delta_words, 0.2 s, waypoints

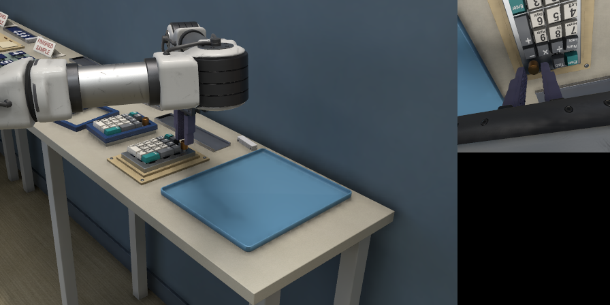R -81 536 1137, 0 100 0, -66 0 75, 23. Base. Camera 593, 1 45 89, 100 -3 0

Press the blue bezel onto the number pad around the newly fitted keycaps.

R up 13 B500500500
